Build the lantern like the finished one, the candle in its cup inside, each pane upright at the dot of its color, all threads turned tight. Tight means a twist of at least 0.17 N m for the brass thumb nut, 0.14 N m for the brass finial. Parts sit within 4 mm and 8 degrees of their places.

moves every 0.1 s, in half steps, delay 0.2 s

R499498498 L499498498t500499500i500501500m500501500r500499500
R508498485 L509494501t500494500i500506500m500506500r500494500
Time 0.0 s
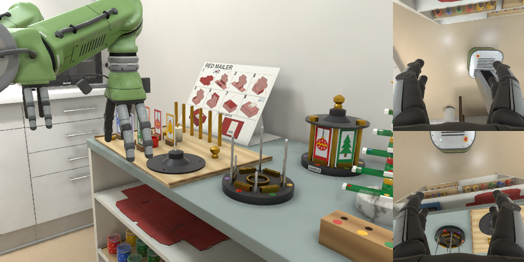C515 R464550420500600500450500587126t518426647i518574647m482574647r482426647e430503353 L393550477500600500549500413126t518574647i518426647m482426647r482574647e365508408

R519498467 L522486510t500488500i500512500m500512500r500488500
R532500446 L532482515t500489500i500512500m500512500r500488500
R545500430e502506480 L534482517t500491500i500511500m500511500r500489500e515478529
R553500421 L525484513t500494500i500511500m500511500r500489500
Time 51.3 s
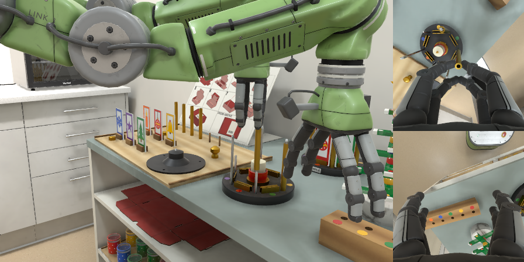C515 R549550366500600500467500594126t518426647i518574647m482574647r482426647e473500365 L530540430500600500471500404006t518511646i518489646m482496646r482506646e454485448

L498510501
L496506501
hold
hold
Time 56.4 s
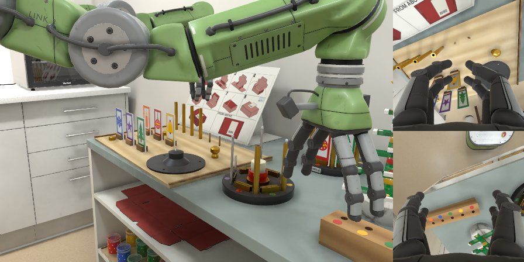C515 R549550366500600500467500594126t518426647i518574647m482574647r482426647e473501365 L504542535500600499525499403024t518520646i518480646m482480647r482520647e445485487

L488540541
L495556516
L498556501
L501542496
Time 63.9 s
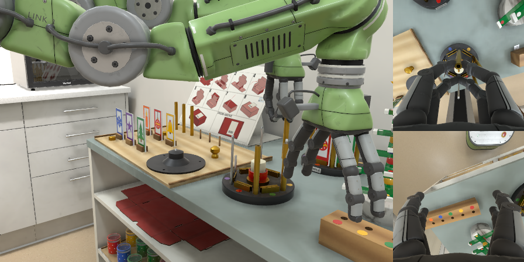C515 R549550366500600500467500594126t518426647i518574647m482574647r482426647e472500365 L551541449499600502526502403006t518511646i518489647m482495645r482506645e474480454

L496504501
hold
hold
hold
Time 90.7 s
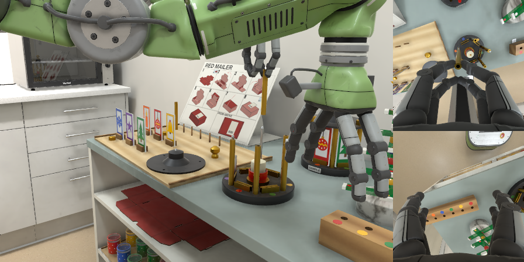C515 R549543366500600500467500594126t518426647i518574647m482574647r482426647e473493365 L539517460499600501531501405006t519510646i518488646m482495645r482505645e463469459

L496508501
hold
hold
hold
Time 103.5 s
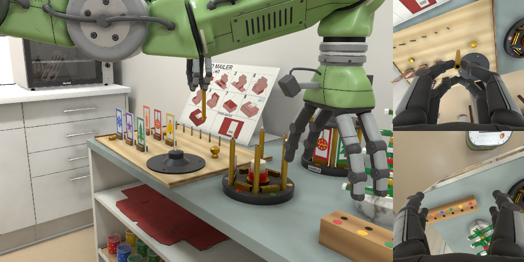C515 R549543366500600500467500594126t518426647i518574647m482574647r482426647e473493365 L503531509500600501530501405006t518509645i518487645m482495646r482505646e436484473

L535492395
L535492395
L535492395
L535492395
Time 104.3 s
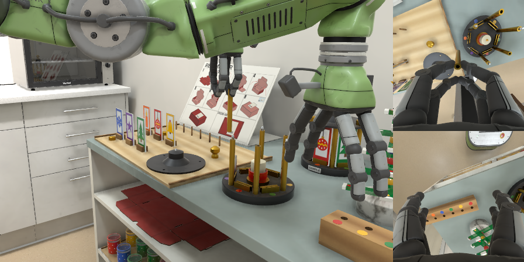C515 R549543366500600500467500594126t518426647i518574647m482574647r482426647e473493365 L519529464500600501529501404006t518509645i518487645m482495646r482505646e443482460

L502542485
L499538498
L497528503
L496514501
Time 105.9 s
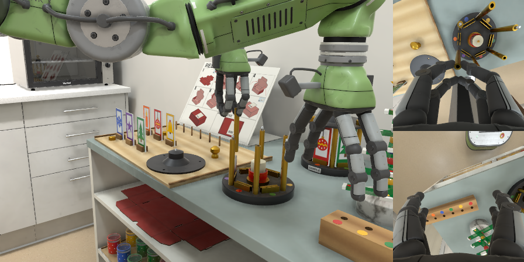C515 R549543366500600500467500594126t518426647i518574647m482574647r482426647e473493365 L522539457500600500529500404006t518509645i518487645m482495646r482505646e445486457

L497512499
L497512499
L496510501
hold
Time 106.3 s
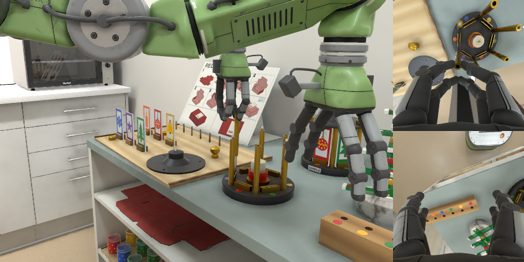C515 R549543366500600500467500594126t518426647i518574647m482574647r482426647e473493365 L522542456500600500529500404006t518509645i518487645m482495646r482505646e445487457

hold
L498498501
hold
L498500501
L498512501
L498528501
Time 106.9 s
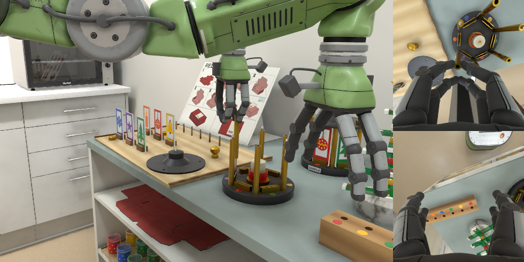C515 R549543366500600500467500594126t518426647i518574647m482574647r482426647e473493365 L522544456500600500529500404006t518509645i518487645m482495646r482505646e445488457

L498538501
L496542501
L496534501
L496524501
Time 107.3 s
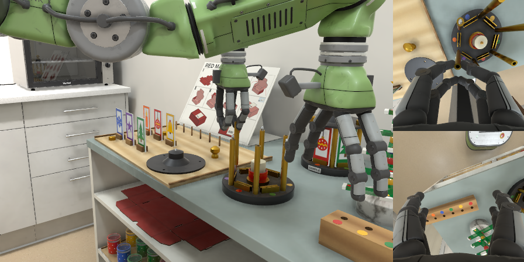C515 R549543366500600500467500594126t518426647i518574647m482574647r482426647e473493365 L522549456500600500529500404006t518509645i518487645m482495646r482505646e445490457

L497512499t500487494i500523489
hold
L496500501
hold
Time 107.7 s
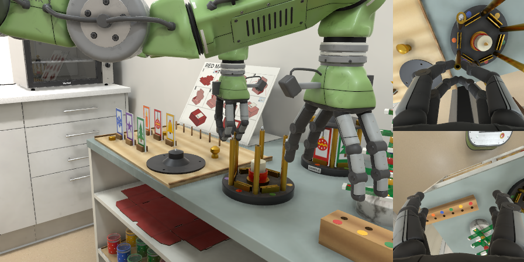C515 R549543366500600500467500594126t518426647i518574647m482574647r482426647e473493365 L522555456500600500529500404006t518509645i518487645m482495646r482505646e445493457

Lt500490495i500517492m500518490r500482490
Lt500496499i500506498m500507498r500493498
Lt500501500i500499500m500499500r500501500
Lt500501500m500499500r500501500
Lt500502499i500498500m500498499r500502499
Lt500502500i500498500
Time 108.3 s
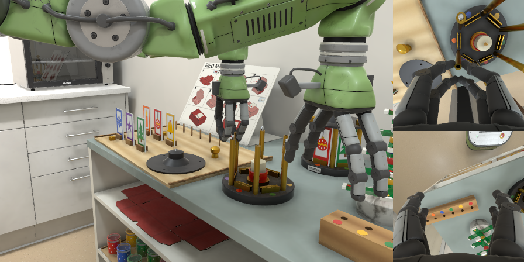C515 R549543366500600500467500594126t518426647i518574647m482574647r482426647e473493365 L522555456500600500529500404008t518511646i518487645m482494647r482506647e444493457

Lt500506500i500494500m500493500r500507500
Lt500508500i500492500m500488500r500512500
Lt500506501i500494501
Li500498501
L498496501i500501501
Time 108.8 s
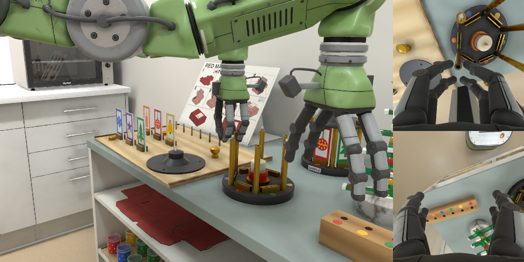C515 R549543366500600500467500594126t518426647i518574647m482574647r482426647e473493365 L522555456500600500529500404020t518517646i518481646m482488646r482512646e444493457

L498476501
L496454501
L491438511
L485436526498502501500e494480508
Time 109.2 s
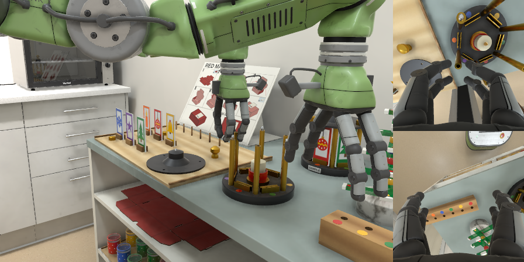C515 R549543366500600500467500594126t518426647i518574647m482574647r482426647e473493365 L522553457500600500529500404025t518520647i518479647m482480646r482519646e444492457

L471458549498510501500e484502515
L459486569500520500500
L456498574501528502500
L460500569501532502500
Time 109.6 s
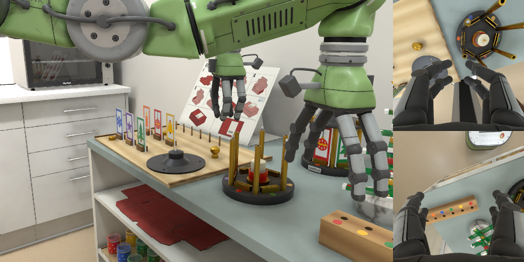C515 R549543366500600500467500594126t518426647i518574647m482574647r482426647e473493365 L519541462500600500526499403024t518520647i518480647m482480646r482520646e442489459

L461502564500536500500
L463502562500536500500
L464502561502536499500
L463502562503536501500
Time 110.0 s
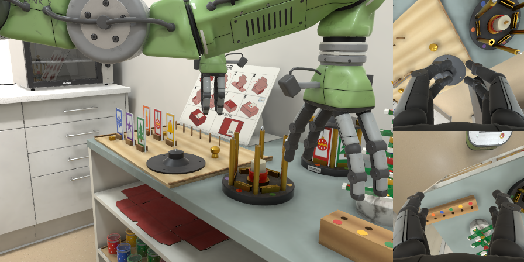C515 R549543366500600500467500594126t518426647i518574647m482574647r482426647e473493365 L510542477500600499502499400024t518520647i518480647m482480646r482520646e435492463

L463502562501536502500
L464502561500536500500
L463502562500538500500
L463502562502538499500
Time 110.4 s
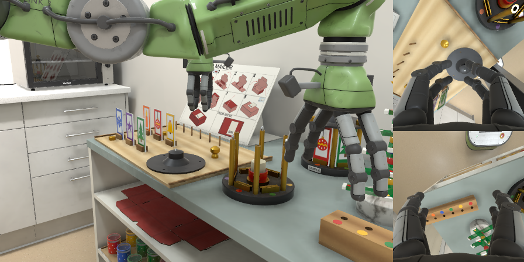C515 R549543366500600500467500594126t518426647i518574647m482574647r482426647e473493365 L503542491500600499475499403024t518520647i518480647m482480646r482520646e431494466

L464502561502536499500
L462502560501536502500
L464500561501536502500
L463502562502536499500
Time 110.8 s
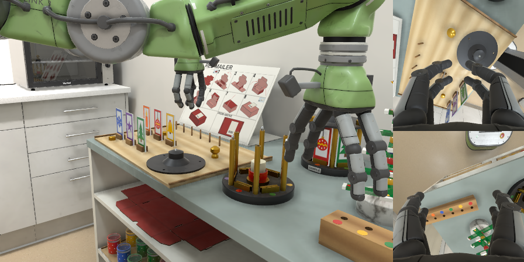C515 R549543366500600500467500594126t518426647i518574647m482574647r482426647e473493365 L495543505500600499449500414024t518520647i518480647m482480646r482520646e428496468

L460502567502536499500
L459504569500534500500
L459510571500526500500
L460520567503518501500
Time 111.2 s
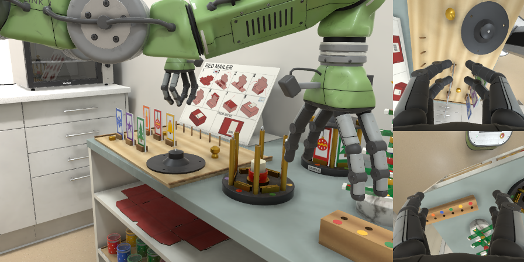C515 R549543366500600500467500594126t518426647i518574647m482574647r482426647e473493365 L487543519500600500428500431024t518520647i518480647m482480646r482520646e428498472

L474540544
L489558518502502499500
L495558504
L497546497
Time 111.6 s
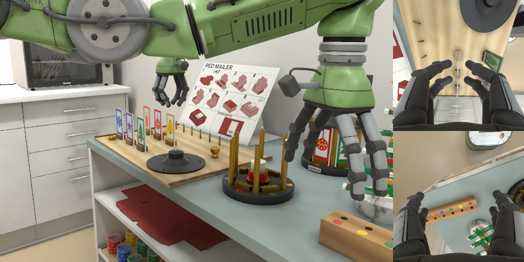C515 R549543366500600500467500594126t518426647i518574647m482574647r482426647e473493365 L480547531500600499419499442024t518520647i518480647m482480646r482520646e428502477

L499522496
L499506498
L497500499
hold
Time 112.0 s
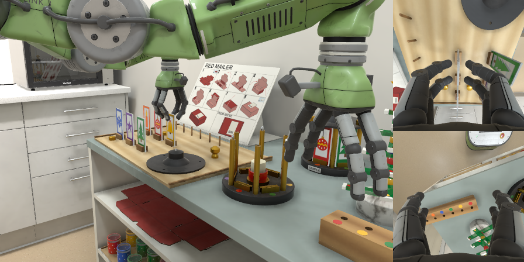C515 R549543366500600500467500594126t518426647i518574647m482574647r482426647e473493365 L479559533500600500419500442024t518520647i518480647m482480646r482520646e427506476

hold
hold
L499498498
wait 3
Lt500495500i500505500m500504501r500496501
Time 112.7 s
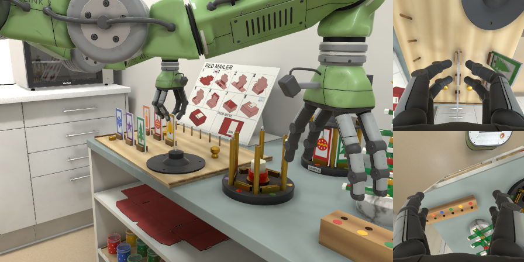C515 R549543366500600500467500594126t518426647i518574647m482574647r482426647e473493365 L479559532500600500419500442024t518520647i518480647m482480646r482520646e427506476

L499500498
Lt500495500i500505500m500504500r500496500
Lt500495500i500505500m500506500r500494500
L497498499t500495500i500505500m500506500r500494500
Lt500495500i500505500
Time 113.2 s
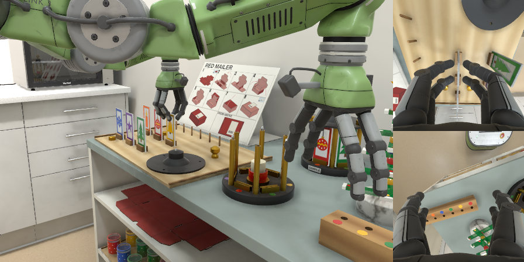C515 R549543366500600500467500594126t518426647i518574647m482574647r482426647e473493365 L479559532500600500419500442014t518515647i518485647m482484647r482516647e427506476

Lt500495500i500505500m500506500r500494500
Lt500495500i500505500m500506500r500494500
Lt500495500i500505500m500506500r500494500
Lt500497498i500504498m500504498r500496498
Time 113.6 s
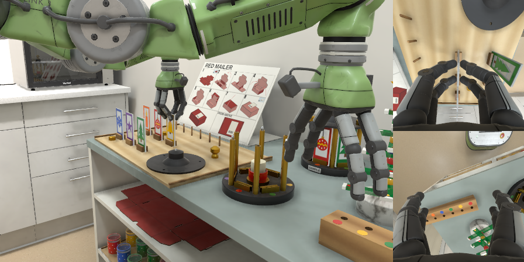C515 R549543366500600500467500594126t518426647i518574647m482574647r482426647e473493365 L479559532500600500419500442004t518509647i518489647m482489647r482510647e427506476

Lt500493496i500511494m500511494r500489494
Lt500488493i500518490m500519490r500482490
L498486501t500486493i500520490m500520489r500480489
L498464501r500481490
L499444496t500487494i500519491
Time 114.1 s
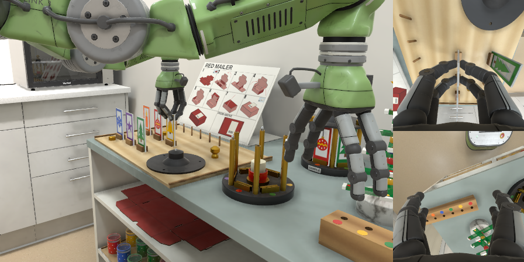C515 R549543366500600500467500594126t518426647i518574647m482574647r482426647e473493365 L479559532500600500419500442000t518507646i518492646m482492647r482507646e427506476

L500428494m500519490
L513428481500504500500
L531442459498514501500
L547458442498532501500
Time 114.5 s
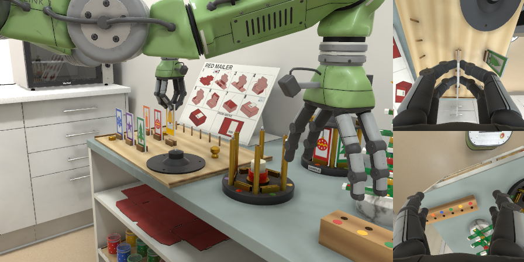C515 R549543366500600500467500594126t518426647i518574647m482574647r482426647e473493365 L479548532500600500419500442000t518507646i518492646m482493646r482507646e427501477

L558466430500556500500
L559472425500576500500
L554476431498588501500
L548478437498594501500
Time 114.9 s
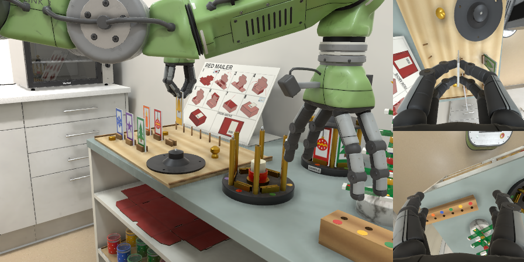C515 R549543366500600500467500594126t518426647i518574647m482574647r482426647e473493365 L489538520500600500407500464000t518507646i518492646m482493646r482507646e431496474

L546478440500596500500
L546478440499596498500
L546478440497596499500e528480489
L546478440498596501500e532478488
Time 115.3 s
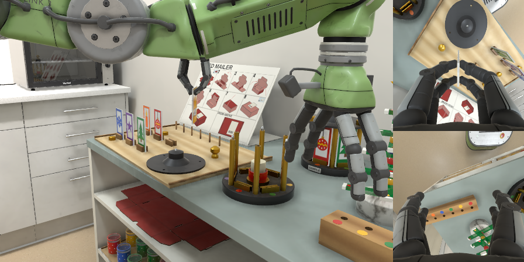C515 R549543366500600500467500594126t518426647i518574647m482574647r482426647e473493365 L499533508499600500403499523000t518507646i518492646m482493646r482507646e436494472

L548478439500596500500
L548480439500596500500
L546476440497596499500
L546476440497596499500
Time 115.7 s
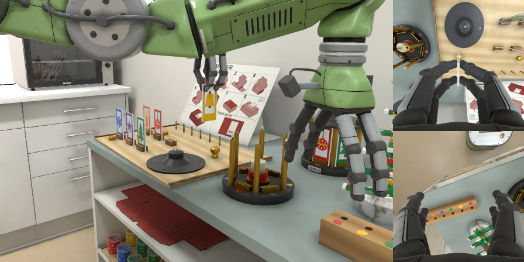C515 R549543366500600500467500594126t518426647i518574647m482574647r482426647e473493365 L511529493499600501451499587000t518507646i518492646m482493646r482507646e443491469

L545478442499594498500
L545478442500594500500
L546478440500596500500
L546476440499596498500
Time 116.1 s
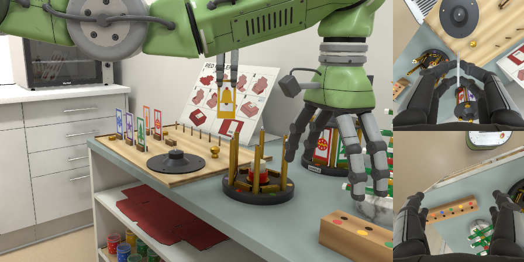C515 R549543366500600500467500594126t518426647i518574647m482574647r482426647e472493365 L521524481500600500513500599000t518507646i518492646m482493646r482507646e452489466

L544476440499596498500
L546476440499596498500
L546478440497596499500
L550476437497590499500
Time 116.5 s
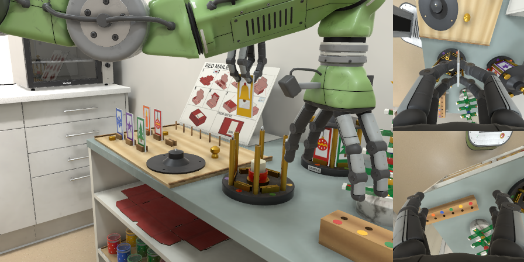C515 R549543366500600500467500594126t518426647i518574647m482574647r482426647e472493365 L533519466499600501581500558000t518507646i518492646m482493646r482507646e461484461

L555472428499582498500
L555478428499564498500
L548490437499538498500
L533508456499518498500
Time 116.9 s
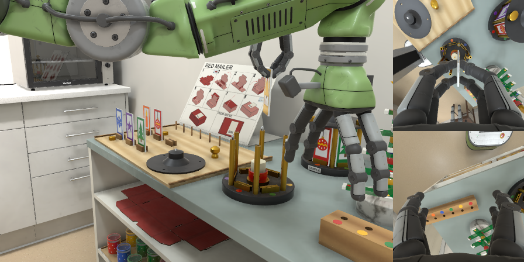C515 R549543366500600500467500594126t518426647i518574647m482574647r482426647e472493365 L545514452499600500600501494000t518507646i518492646m482493646r482507646e473479455

L514528479
L501538496
L497536503
L495524504499500498500
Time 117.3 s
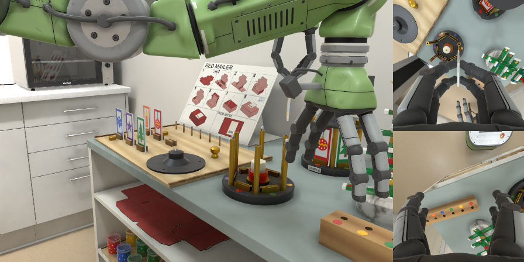C515 R549543366500600500467500594126t518426647i518574647m482574647r482426647e472493365 L554516441499600500597501475000t518507646i518492646m482493646r482507646e481479450

hold
L496500501
L498498501
hold
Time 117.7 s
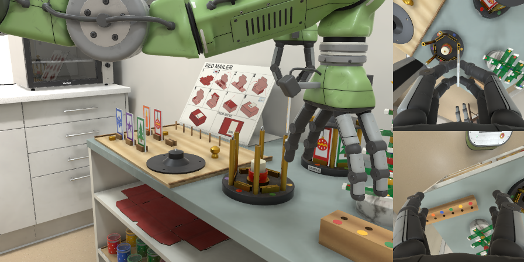C515 R549543366500600500467500594126t518426647i518574647m482574647r482426647e472493365 L553522441500600500597500475000t518507646i518492646m482493646r482507646e480483450

hold
hold
hold
R496498501 L493496504
hold
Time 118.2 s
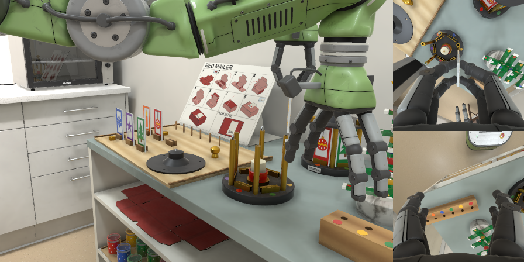C515 R549543366500600500467500594126t518426647i518574647m482574647r482426647e472493365 L554522441500600500597500475000t518507646i518492646m482493646r482507646e480483450

L495498504
hold
hold
L496514501499502498500
L499532503501502497500
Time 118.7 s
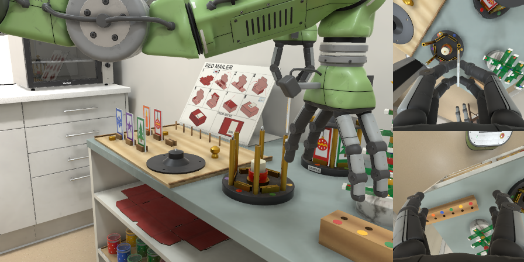C515 R549543366500600500467500594126t518426647i518574647m482574647r482426647e472493365 L553522442500600500597500475000t518507646i518492646m482493646r482507646e480483450

L497554503502502499500
L496572501
L496582501
L496582501
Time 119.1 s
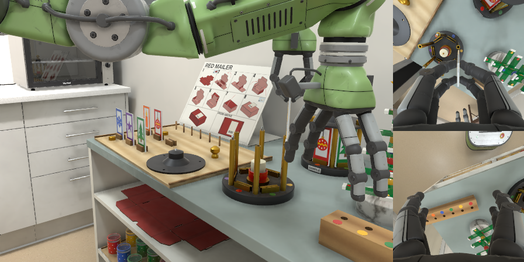C515 R549543366500600500467500594126t518426647i518574647m482574647r482426647e472493365 L553529442500600501597500474000t518507646i518492646m482493646r482507646e479487450

L496570501
L496554501
L496534501
L496522501
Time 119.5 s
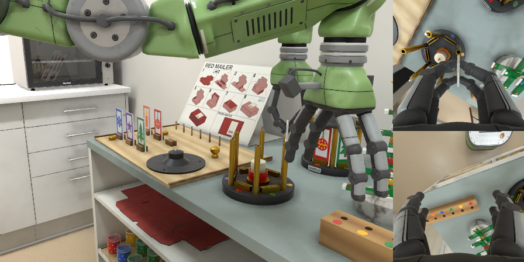C515 R549543366500600500467500594126t518426647i518574647m482574647r482426647e472493365 L553547442500600501597500474000t518507646i518492646m482493646r482507646e477494450

L496516501
L496512501
L496512501
L496512501
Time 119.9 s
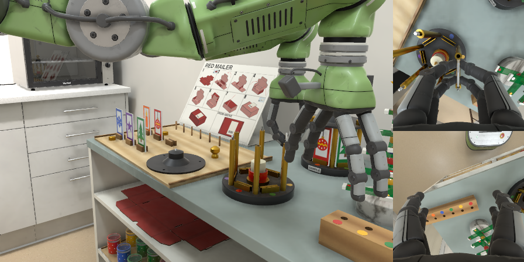C515 R549543366500600500467500594126t518426647i518574647m482574647r482426647e472493365 L553553442500600501597500474000t518507646i518492646m482493646r482507646e476495450

L496506501
hold
hold
hold
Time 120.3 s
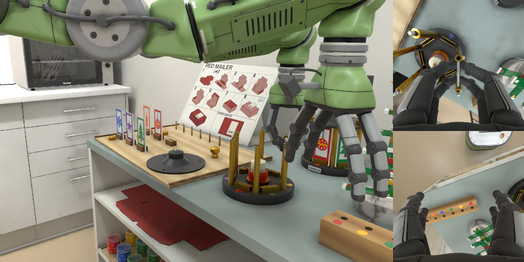C515 R549543366500600500467500594126t518426647i518574647m482574647r482426647e472493365 L553556442500600501597500474000t518507646i518492646m482493646r482507646e476496450

hold
L498498501
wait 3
Lt500493497i500510496m500510496r500490496
Lt500501500i500501500m500501500r500499500
Li500499500m500499500r500501500
Lt500501500i500498500m500499500r500501500
Lt500501499i500498499m500498499r500502499
Lt500502499i500498499m500498499r500502499
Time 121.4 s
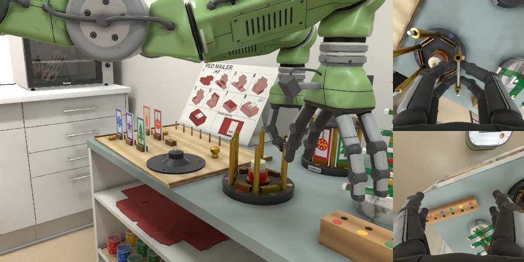C515 R549543366500600500467500594126t518426647i518574647m482574647r482426647e472493365 L554556442501600501597500474002t518509647i518491647m482491647r482509647e476495450

Lt500506500i500494500m500494500r500506500
Li500495500
hold
Lt500502500i500499500
L496486501
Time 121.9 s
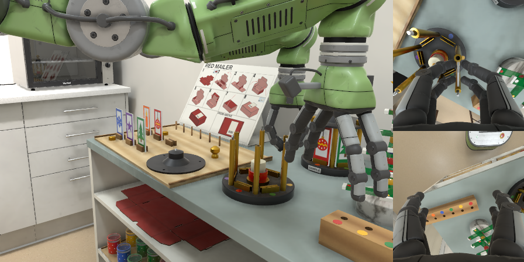C515 R549543366500600500467500594126t518426647i518574647m482574647r482426647e472493365 L554556442500600501597500474012t518513646i518486646m482486647r482513646e476495450

L496464501
L495444504
L490432509
L477440526
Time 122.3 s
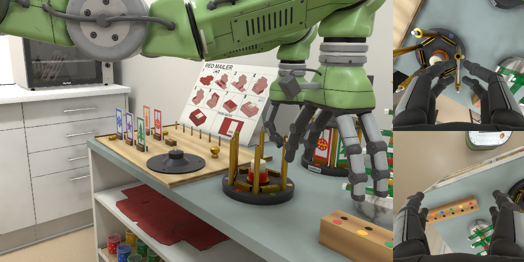C515 R549543366500600500467500594126t518426647i518574647m482574647r482426647e472493365 L554552442501600501597500474015t518515646i518485646m482485647r482515647e476495450

L459464550500496500500
L442488568498492501500
L433500581499488503500
L430502586501484502500
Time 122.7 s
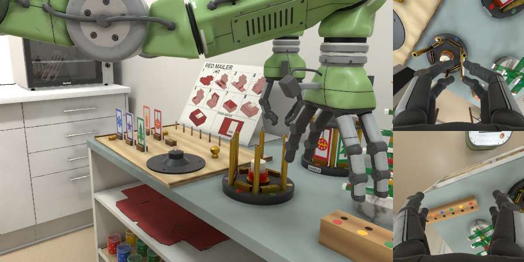C515 R549543366500600500467500594126t518426647i518574647m482574647r482426647e472493365 L549541447502600501597499475015t518515646i518485646m482484647r482515647e473497453

L428502587501480502500
L428504585501476502500
L428504585501474502500
L430504584501476502500
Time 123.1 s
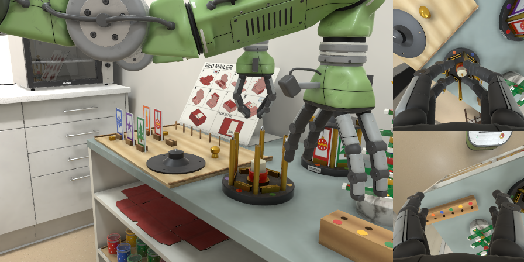C515 R549543366500600500467500594126t518426647i518574647m482574647r482426647e472493365 L535541465502600500599499486015t518515646i518485646m482484647r482515647e461504461

L430504584499476503500
L430502586499474503500
L430502586501474502500
L430504584501476502500
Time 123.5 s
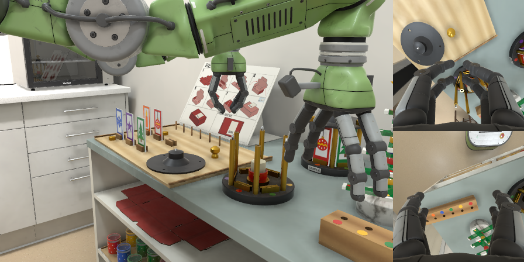C515 R549543366500600500467500594126t518426647i518574647m482574647r482426647e472493365 L522542481501600500600499502015t518515646i518485646m482484647r482515647e449507467

L429502583501476502500
L429502583500474500500
L430502584500474500500
L431502582501476502500
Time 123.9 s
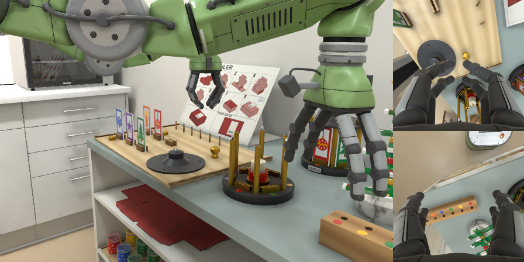C515 R549543366500600500467500594126t518426647i518574647m482574647r482426647e472493365 L507542500501600500598499521015t518515646i518485646m482484647r482515647e440508472

L432502584503476501500
L431502582503476501500
L431502582501476502500
L431500582501480502500
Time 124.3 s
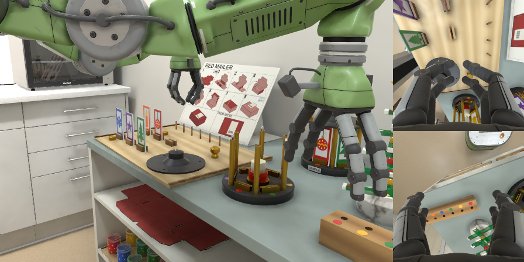C515 R549543366500600500467500594126t518426647i518574647m482574647r482426647e473493365 L492543518501600499592499539015t518515646i518485646m482484647r482515647e433508476

L431502582503484501500
L436506578502488499500
L443514568500492500500
L460530548
